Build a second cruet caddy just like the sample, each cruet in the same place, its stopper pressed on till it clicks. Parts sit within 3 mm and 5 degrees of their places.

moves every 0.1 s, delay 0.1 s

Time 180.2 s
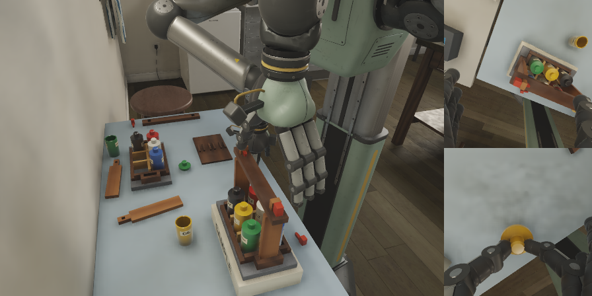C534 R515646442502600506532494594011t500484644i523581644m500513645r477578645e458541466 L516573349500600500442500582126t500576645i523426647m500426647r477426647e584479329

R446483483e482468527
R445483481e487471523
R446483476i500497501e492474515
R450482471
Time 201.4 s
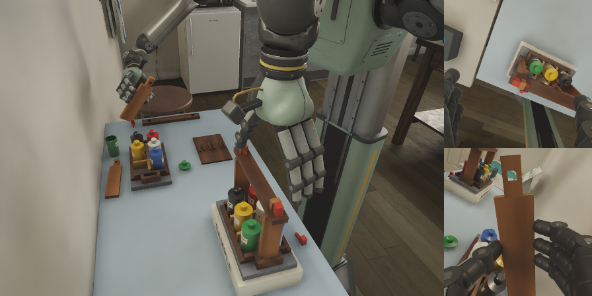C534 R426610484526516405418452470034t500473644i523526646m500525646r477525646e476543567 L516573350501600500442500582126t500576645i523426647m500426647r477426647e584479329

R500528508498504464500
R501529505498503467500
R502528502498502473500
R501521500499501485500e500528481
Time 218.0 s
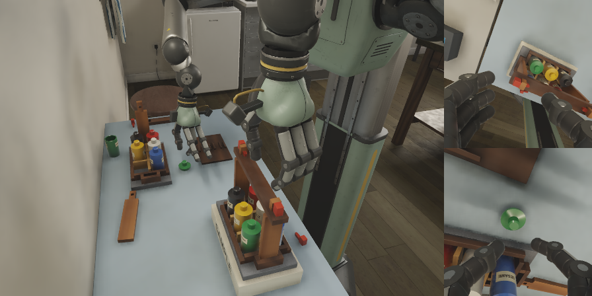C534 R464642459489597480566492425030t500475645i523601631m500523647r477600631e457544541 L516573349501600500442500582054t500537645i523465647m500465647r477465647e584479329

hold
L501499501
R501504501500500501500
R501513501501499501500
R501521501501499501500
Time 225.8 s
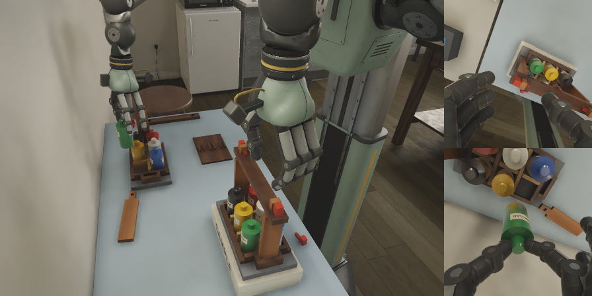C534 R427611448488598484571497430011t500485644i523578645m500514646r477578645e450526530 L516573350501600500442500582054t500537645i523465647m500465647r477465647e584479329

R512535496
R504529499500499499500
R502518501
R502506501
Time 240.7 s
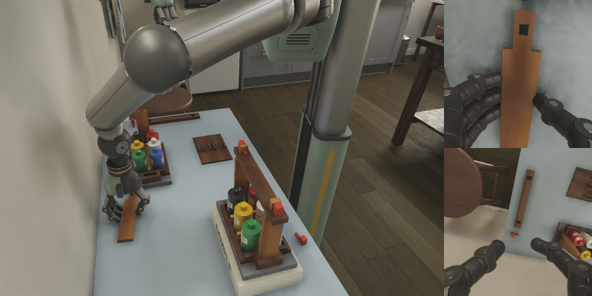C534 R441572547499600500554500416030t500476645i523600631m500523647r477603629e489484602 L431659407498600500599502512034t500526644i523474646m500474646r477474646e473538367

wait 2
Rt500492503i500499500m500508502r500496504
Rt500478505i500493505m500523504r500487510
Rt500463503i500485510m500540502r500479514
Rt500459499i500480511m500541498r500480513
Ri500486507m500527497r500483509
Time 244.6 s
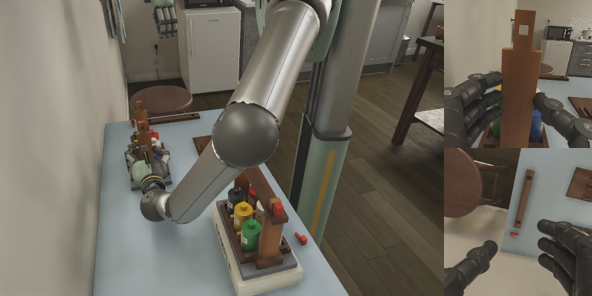C534 R441572547499600500554500416047t500467645i523531647m500531646r477531646e489484602 L441629438471499596596501529034t500526644i523474646m500474646r477474646e505562352

L501505501
L501505501
L501505500
L501505500
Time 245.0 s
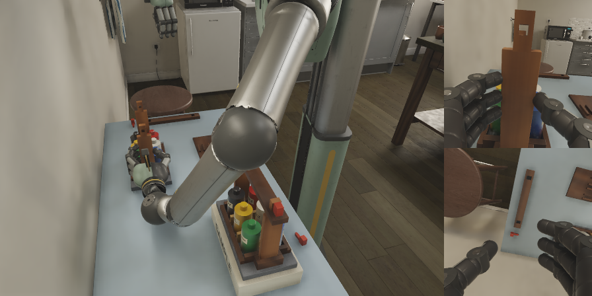C534 R441572547499600500554500416047t500467645i523531647m500531646r477531646e489484602 L441632438471499596596500529034t500526644i523474646m500474646r477474646e505564353

L501504500
L501504500
L501505501
L501505501
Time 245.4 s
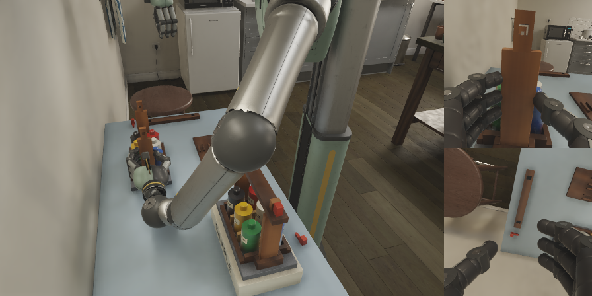C534 R441572547499600500554500416047t500467645i523531647m500531646r477531646e489484602 L441634438471499596596500529034t500526644i523474646m500474646r477475646e505566354

L501505500
L501503500
hold
hold
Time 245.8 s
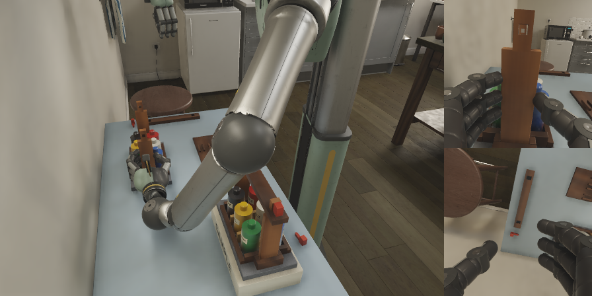C534 R441572547499600500554500416047t500467645i523531647m500531646r477531646e489484602 L441635438471499596596501529034t500526644i523474646m500474646r477475646e505567355

hold
L501501500t500487496i500509498m500508498r500508498
L501500500t500498500i500502500m500501500r500501500
Lt500501500i500499500m500499500r500499500
hold
Li500499500m500499500r500499500
Lt500500499i500499500m500499500r500499500
L501498501t500502500i500497500m500497500r500497500
Lt500503500
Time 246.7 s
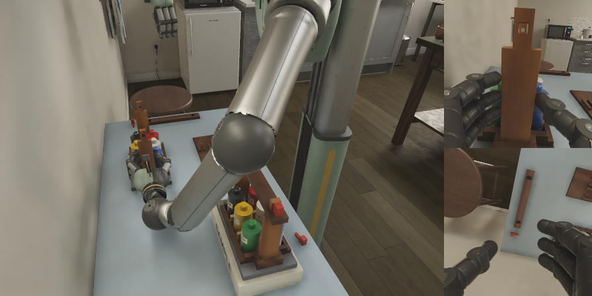C534 R441572547499600500554500416047t500467645i523531647m500531646r477531646e489484602 L441635438471499596596500529040t500529644i523471647m500472647r477472646e505567355

R501506500 L503496495i500497500
R501519499500501500500 L506490485t500505500i500496500m500496500r500496500
R502535497500503500500 L505478481495500500500m500496500r500496500
R501549495499505500500 L501464486485500502500t500504500e511445470
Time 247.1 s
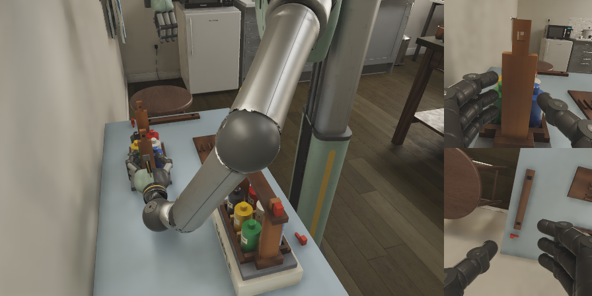C534 R441580547499600500552500415047t500467645i523531647m500531646r477531646e486488602 L442630433471502596596501529047t500533644i523468647m500468647r477468647e507561350

R501556496499507500500 L501457491477502504500e520434468
R501554497499508500500 L502458494472504504500i500499500
R501553496499508500500 L502459494470505504500r500499500
R501556495499508500500e482538497 L502459493467507505500
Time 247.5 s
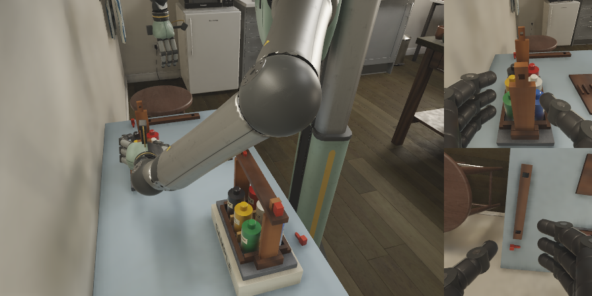C534 R441607544501600499541499409047t500467645i523531647m500531646r477531646e478499600 L443612429473541587596519520051t500535644i523466647m500466647r477467646e517535339

R501561494499508501500e482544495 L501458492464509504500
R501564495499509501500e485548495 L500457493463512503500
R500560496499508500500 L500459494464513502500
R501551497499506500500 L499459494465513500500
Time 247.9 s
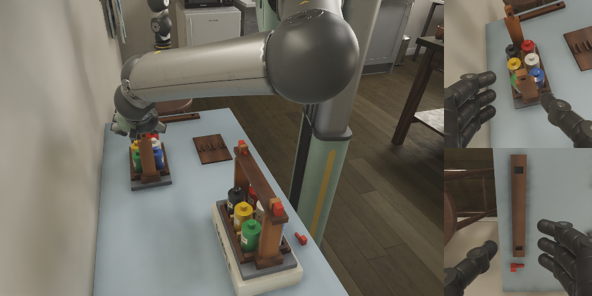C534 R441633542501600498530498405047t500467645i523531647m500531646r477531646e471519597 L443596425482579558596528491051t500535644i523466647m500466647r477466646e518526338

R501538497500504501500 L499462494467513498500
R501526498 L499462495469514497500e440467525
R501516499 L500461495471514496500e441458534
R501509501e501511501 L500461495472514495500e449444539
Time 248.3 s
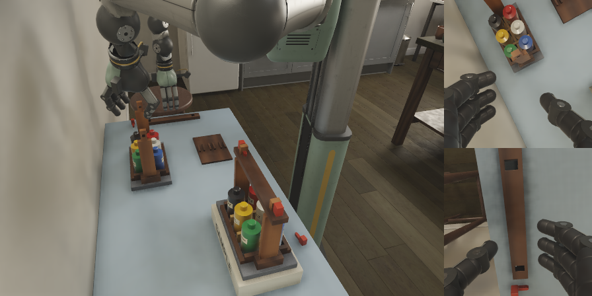C534 R441643541501600498528498404047t500467645i523531647m500531646r477531646e468527594 L443582421493596525592516465051t500535644i523466647m500466647r477466646e496513347

R502504501e502507502 L500467495478511495500e467438538
L500474494484507497500e484447530
L501486496492503498500e492471518
hold
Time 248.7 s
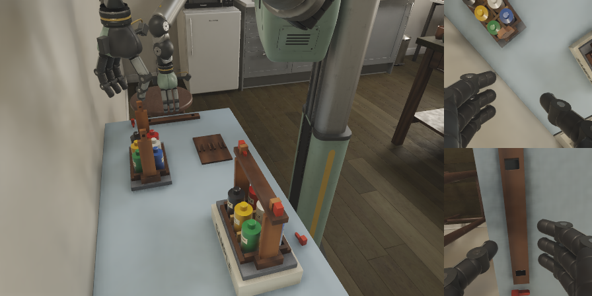C534 R441645541501600498528498404047t500467645i523531647m500531646r477531646e469528595 L443572418499600502588502453051t500535644i523466647m500466647r477466646e488492358

hold
hold
hold
hold
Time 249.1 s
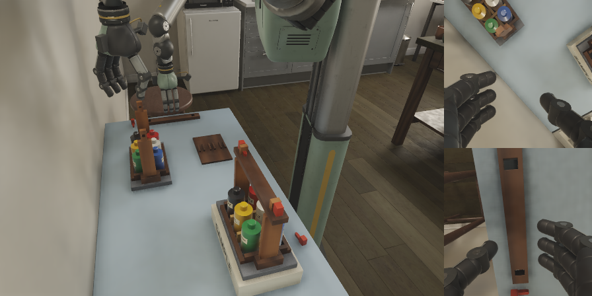C534 R441645541501600498528498404047t500467645i523531647m500531646r477531646e469528595 L443572417500600502588501453051t500535644i523466647m500466647r477466646e488492359

R501499501 L502499502
hold
hold
hold
R501511500
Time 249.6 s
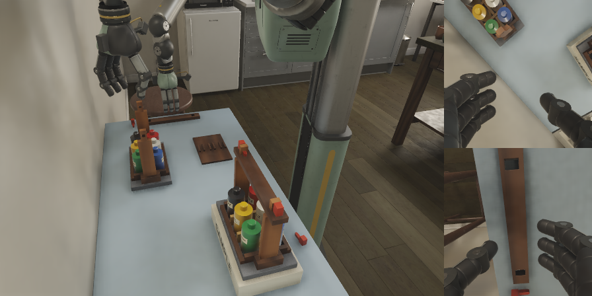C534 R441644541501600498528498404047t500467645i523531647m500531646r477531646e469528595 L443572418500600502588501453051t500535644i523466647m500466647r477466646e488492359

R502522500499501501500
R502526500
R501523500t500501500i500498500m500499500r500499500
R501518500t500505500i500495500m500495500r500495500
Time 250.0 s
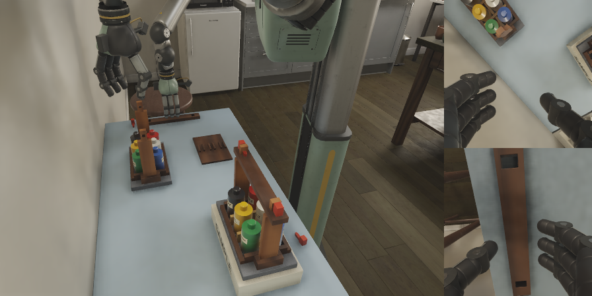C534 R441653541500600497527497404046t500467645i523531647m500531646r477531646e468535593 L443572418500600502588501453051t500535644i523466647m500466647r477466646e488492359

R502512500t500508500i500491500m500492500r500492500
Rt500511500i500489500m500489500r500490500
R501501501t500510500i500495500m500495500r500491500
Rt500505500i500495500m500495500r500496500
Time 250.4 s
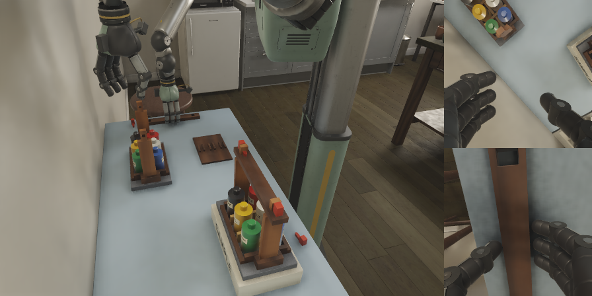C534 R441658541500600497527497404030t500474645i523522647m500522647r477523646e468537592 L443572418500600502588501453051t500535644i523466647m500466647r477466646e488492359

Rt500501500i500498499m500499500r500501500
Rt500509497i500494498m500495499r500496499
Rt500518493i500490496m500491497r500491497
Rt500524490i500487496m500487496r500488496
Ri500487496
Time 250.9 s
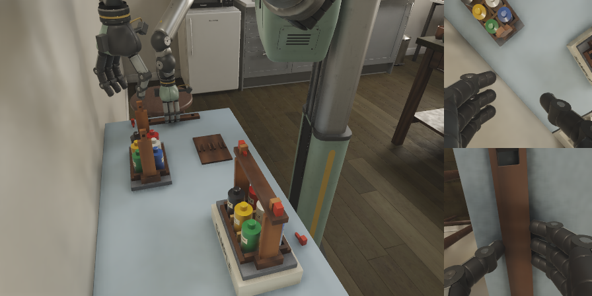C534 R441658541500600497527497404027t500477644i523521646m500521646r477521646e468537592 L443572418500600502588501453051t500535644i523466647m500466647r477466646e488492359

Rr500488497 Li500499500
Ri500487496 Lt500506503i500490501m500494502r500489502
Lt500518504i500471501m500481503r500471502
Lt500529503i500448493m500472502r500452494
Lt500532499i500446484m500467498r500451487
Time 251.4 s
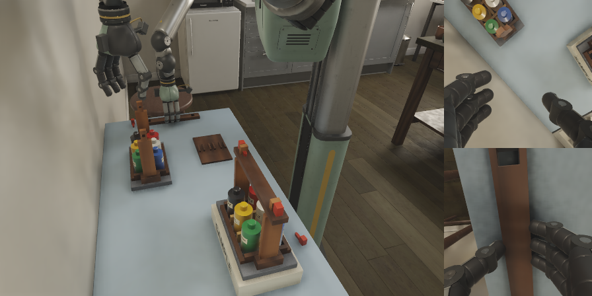C534 R441658541500600497527497404026t500477644i523521646m500521646r477521646e468537592 L443572418500600502588501453082t500550648i523438648m500450650r477439649e488492359

Li500461482r500460482
Li500482489m500487497r500479488
Lt500510497i500491493r500489491
Lt500506498
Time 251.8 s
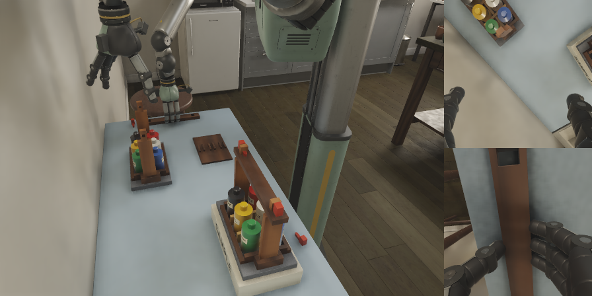C534 R441658541500600497527497404026t500477644i523521646m500521646r477521646e468537592 L443572418500600502588501453126t500572646i523399631m500427647r477401632e488492359

R501498500 Lt500501499m500501500r500497497
R501493500 Lt500495500m500505500
R500486499500499500500 Lt500491500m500509500
R494473495500494500500 Lt500490500m500510500
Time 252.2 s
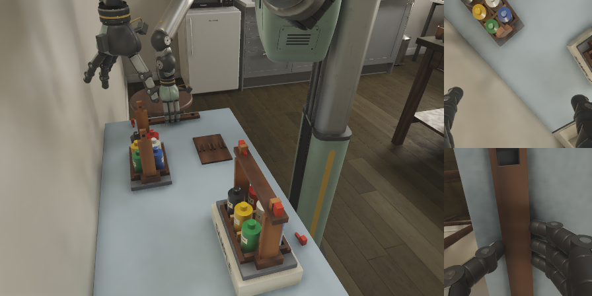C534 R441656541500600497527497404026t500477644i523521646m500521646r477521646e469535593 L443572418500600502588501453123t500571646i523400632m500430647r477398629e488492359

R487462490500488500500 Lt500490499m500510499
R476455483500481500500 Lt500492499m500510499
R470455477501475500500 Lt500494500m500511500
R465454472501470500500 Lt500494500m500511500
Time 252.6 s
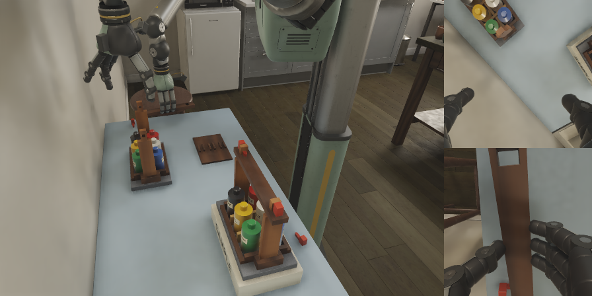C534 R432637534500600497552498415026t500477644i523521646m500521646r477521646e464525588 L443572418500600502588501453097t500560645i523400632m500445646r477398629e488492359

R467456470501469500500 Lt500494500m500511501
R471455467500468500500 Lt500492499m500511500
R478455464500467500500e486468462 Lt500492500m500511500
R484455460500468501500 Lt500492500m500511500
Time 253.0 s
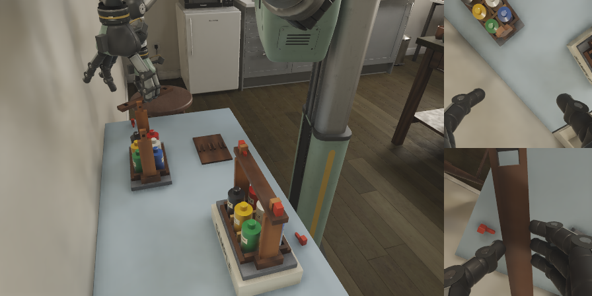C534 R419619520501600498586498449026t500477644i523521646m500521646r477521646e458512574 L443572418500600502588501453076t500552645i523400632m500458647r477398629e488492359

R489455457500469501500 Lt500491500m500512500
R494459456500472500500 Lt500491500m500512500
R496463458500475500500 Lt500491500m500512500
R498474465500482500500 Lt500491500m500505500
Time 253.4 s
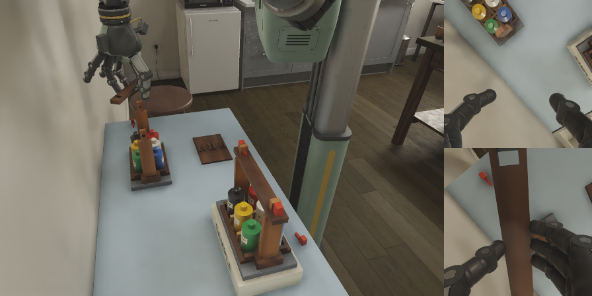C534 R415602503501600499599499485026t500477644i523521646m500521646r477521646e455501557 L443572418500600502588501453056t500544645i523400632m500470647r477398629e488492359

R499487476500490500500 Lt500490500m500505500
R500496489500496500500 Lt500489500m500504500
Lt500488500
Lm500501500
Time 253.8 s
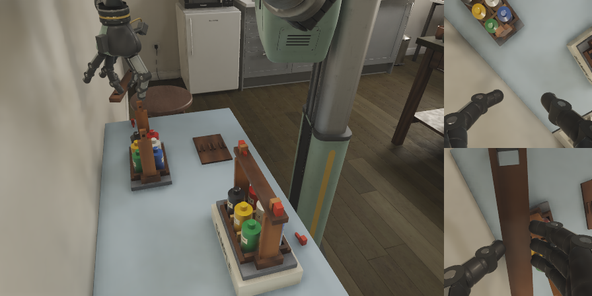C534 R415597494502600500600498499026t500477644i523521646m500521646r477521646e455499551 L443572417500600502588501453037t500532645i523400632m500477647r477398629e488492359

Rm500487496r500488496 Lt500494498i500498498m500510497r500502502
L502499501t500498500i500497497m500501500r500499500
Lt500496500m500499500
Lt500494499i500498498m500505499r500501501
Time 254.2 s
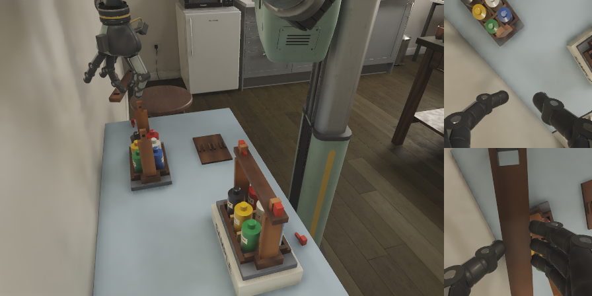C534 R415597494501600500600499499026t500477644i523521646m500521646r477521646e455499551 L443572418500600502588501453027t500527645i523401632m500481646r477397629e488492359

L502499500t500497500i500496496m500498500r500501500
Lt500499500i500496496r500499499
Li500496496m500495501
Lr500496496
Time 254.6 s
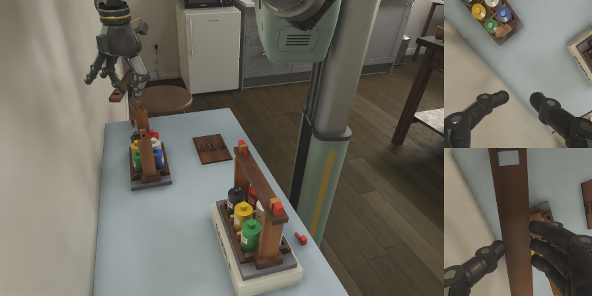C534 R415597494501600500600499499026t500477644i523521646m500521646r477521646e454499551 L443572417500600502588501453026t500523645i523401632m500480646r477400632e488492359

Lr500497497
B498499504
Lr500497497 B492498518
Li500496496 B484496536
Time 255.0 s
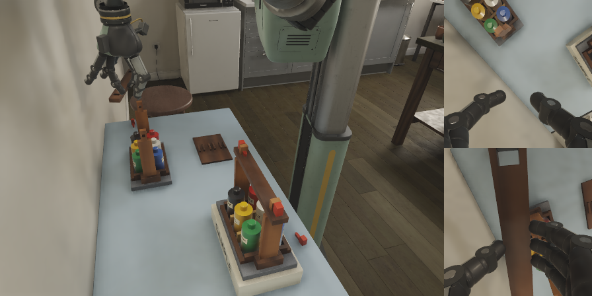C534 R415598492502600499600498501026t500477644i523521646m500521646r477521646e454499549 L445573415500600502589501455028t500523645i523402633m500478646r477400631e492492358

B477494551
R506496499 B474493558
B473493560
Li500496496 B476493555
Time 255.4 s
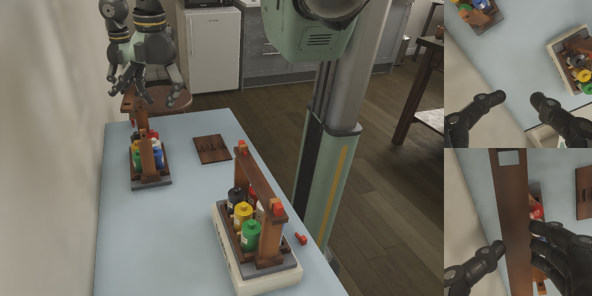C534 R428597471501600500598499518026t500477644i523521646m500521646r477521646e455499535 L470572401499600502595502470028t500523645i523402633m500478646r477400631e525492352

L497500503 B482495542
B489497524
hold
Ri500488497r500487496 Li500494494
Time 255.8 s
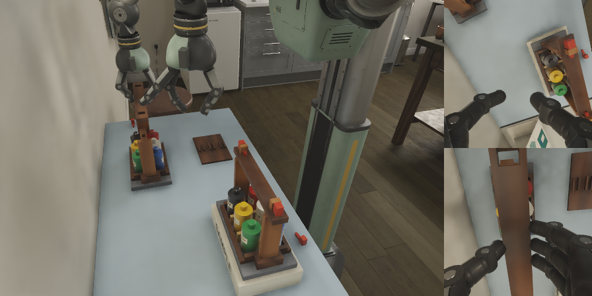C534 R434597462501600500597499526026t500477644i523521646m500521646r477521646e457499527 L482572396499600502598501478028t500523645i523402633m500478646r477400631e540492352

hold
Li500496496
Li500496496
hold
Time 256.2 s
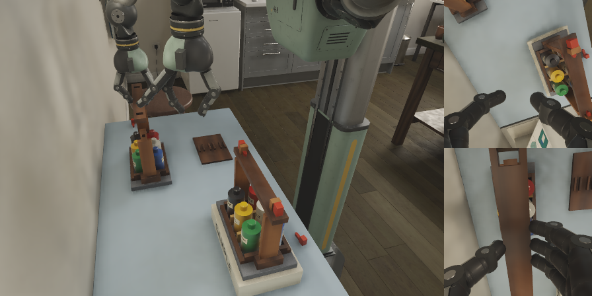C534 R434597462501600500597499526026t500477644i523521647m500521646r477521646e456499528 L481572396499600502598501478028t500523645i523402633m500478646r477400631e540492351

Li500496496
hold
hold
hold
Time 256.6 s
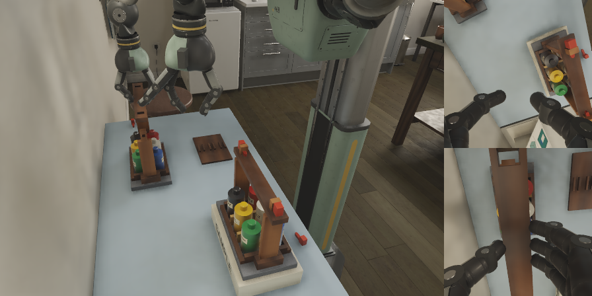C534 R433597462502600500597498526026t500477644i523521647m500521646r477521646e457499528 L481572396499600502598501478028t500523645i523402633m500478646r477400631e540492351

R501503501500504500500 Li500496496
R501508501500509500500
R501510501500515500500
R500509501500519500500
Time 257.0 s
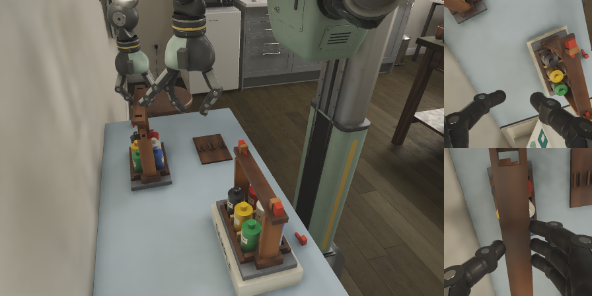C534 R433601462502600500599498513026t500477644i523521647m500521646r477521646e456502527 L481572396499600502598501478028t500523645i523402633m500478646r477400631e540492351

R500510501499514500500 Li500496496
R501511501
R501507501
hold
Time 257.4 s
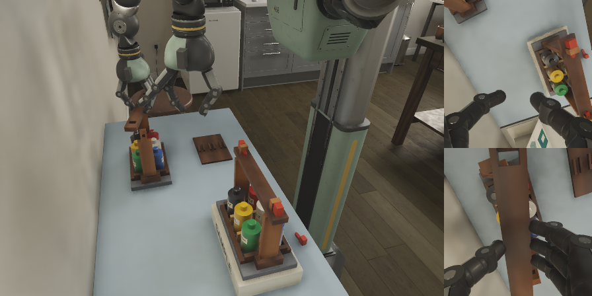C534 R433605462502600499600498501026t500477644i523521647m500521646r477521646e455505528 L481572396499600502598501478028t500523645i523402633m500478646r477400631e540492351

Li500496496
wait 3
R501499502
Li500496496
R501498502
Rt500521492r500487495
hold
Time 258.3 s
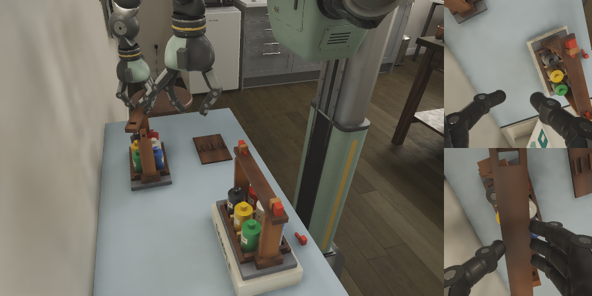C534 R433605462502600499600498501026t500477644i523521647m500521646r477521646e455505528 L481572396499600502598501478028t500523645i523403634m500478646r477400631e540492351

Li500496497
R501500502501496500500
R501501502501489500500
R501502501500485500500 Li500496496
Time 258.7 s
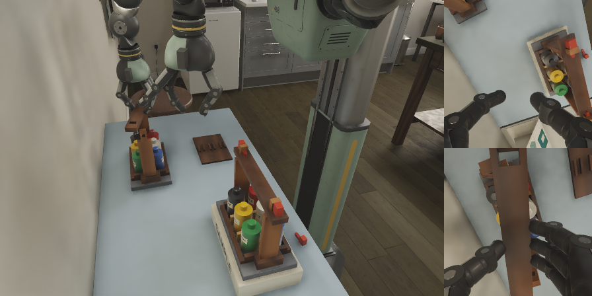C534 R433605462502600500600498506026t500477644i523521647m500521646r477521646e455505527 L481572396499600502598501478028t500523645i523401633m500478646r477400631e540492351

R501501501500485499500
R501501501500489499500 Li500496497
R501502501500494500500 Li500498498
R501503502 Li500496497
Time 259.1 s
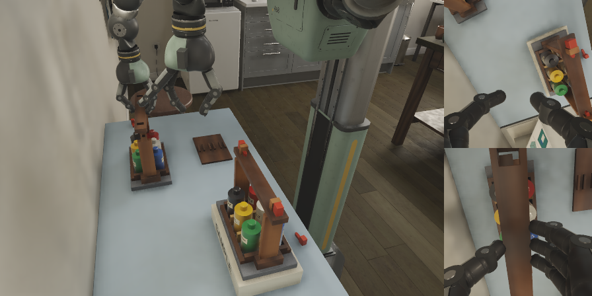C534 R433606462503600501597497524026t500477644i523521647m500521646r477521646e455505526 L481572396499600502598501478028t500523645i523399631m500478646r477400631e540492351

R501504502
R500505501500500500500 Li500499499
R500505501
R501505501 Li500499499
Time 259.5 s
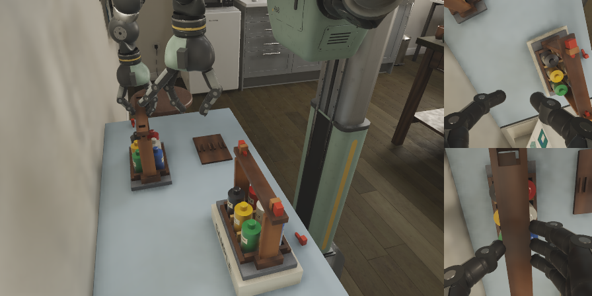C534 R433608462503600501597497525026t500477644i523521647m500521646r477521646e455506525 L481572396499600502598501478028t500523645i523399630m500478646r477400631e540492351

R501505502
R501505502
R501506502
R500499502
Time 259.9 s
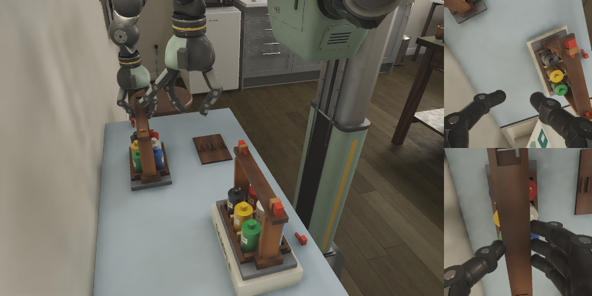C534 R433610462502600501597497525026t500477644i523521647m500521646r477521646e455507525 L482572396499600502598501478028t500523645i523399631m500478646r477400631e540492352

hold
hold
hold
R502499502
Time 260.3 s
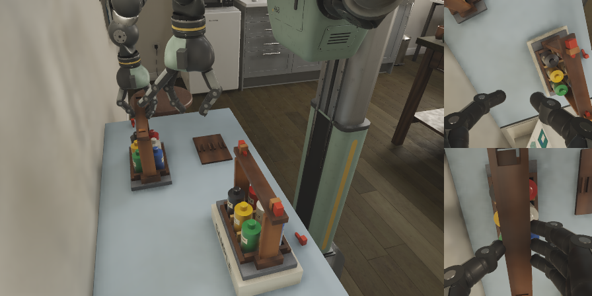C534 R433609462503600501597497525026t500477644i523521647m500521646r477521646e455507525 L481572396499600502598501478028t500523645i523399631m500478646r477400631e540492352

hold
hold
R501498502498500500500
R501496502497499499500
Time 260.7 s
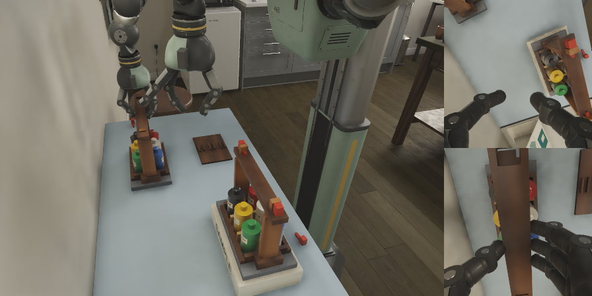C534 R433609462503600501597497525026t500477644i523521647m500521646r477521646e455507526 L481572396499600502598501478028t500523645i523399631m500478646r477400631e540492351

R501495502496499499500
R501495501496500499500
R501495502496500499500
R501494501496500499500
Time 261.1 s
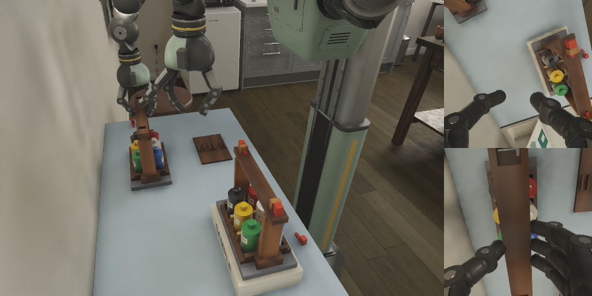C534 R433608462504600496597497526026t500477644i523521647m500521646r477521646e454506530 L481572396499600502598501478028t500523645i523399631m500478646r477400631e540492351

R501493502497500499500
R501493502
R501494501500504500500
R501496501500510500500
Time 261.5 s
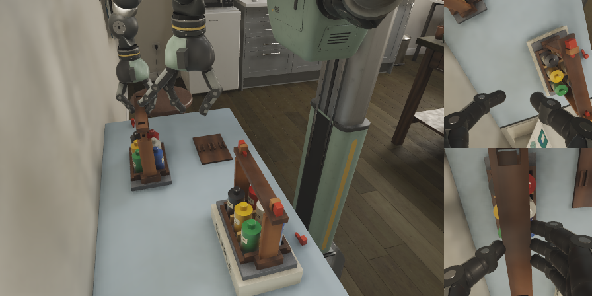C534 R433605462505600493597497526026t500477644i523521647m500521646r477521646e454506532 L481572396499600502598501478028t500523645i523399631m500478646r477400631e540492351

R501498501500513500500
R501499502500513500500
R501499502500511500500
R501499502500509500500
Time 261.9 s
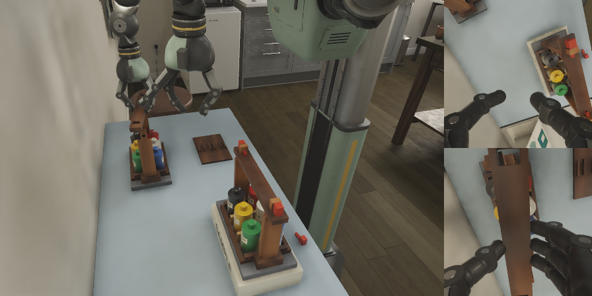C534 R433605462504600492600497508026t500477644i523521647m500521646r477521646e454507534 L481572396499600502598501478028t500523645i523399631m500478646r477400631e540492351

R501499501500506500500
hold
hold
R501499501500499500500
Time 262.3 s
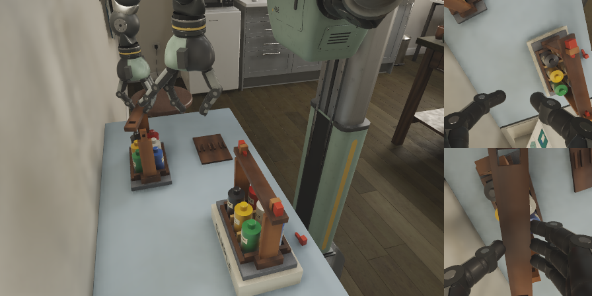C534 R433605462503600492600497501026t500477644i523521647m500521646r477521646e454507534 L481572396499600502598501478028t500523645i523399631m500478646r477400631e540492351

R501500502500493500500
R501501502501487501500
R501501501501484501500
R501501501501485500500
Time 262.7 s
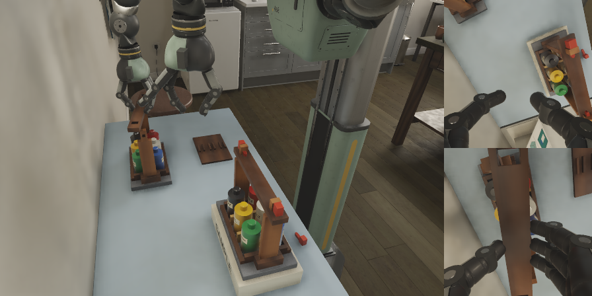C534 R433605462503600493599497514026t500477644i523521647m500521646r477521646e454507532 L481572396499600502598501478028t500523645i523399631m500478646r477400631e540492351

R501501501501490500500
R502502501500495500500
R501503502i500487495
R501505502
